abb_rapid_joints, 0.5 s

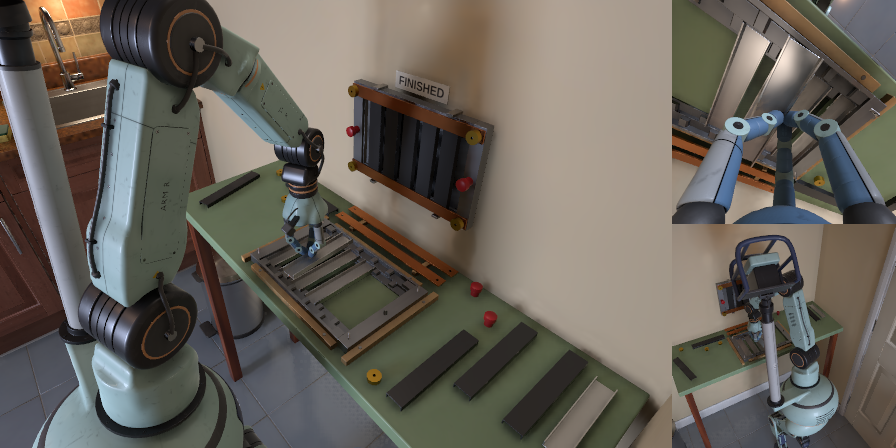R joints -18 7 125 -7 40 -70, 337 106 71, 0 -4 -100, -6 100 -3, 0, tips 0 -9 147, 6 4 147, -6 4 146. Torso joints 252. Base. Camera -67 -503 677, 50 63 -59, 78 -63 -2
MoveAbsJ [-18.2,7.3,124.9,-7.2,40.4,-69.9], vmax, fine, tool0;
g_MoveTo 0.0;
Set_thumb [0.0,-9.1,146.5];
Set_index [5.8,3.8,146.6];
Set_middle [-5.8,4.1,146.2];
Set_torso [252.3];
Set_base [0.0,0.0,0.0];

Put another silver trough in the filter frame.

MoveAbsJ [-3.7,7.1,127.4,-7.6,37.3,-80.7], vmax, fine, tool0;
Set_thumb [0.0,2.8,140.1];
Set_index [-6.3,-6.0,138.5];
Set_middle [7.0,-3.9,137.2];
Set_base [-0.2,0.2,0.0];
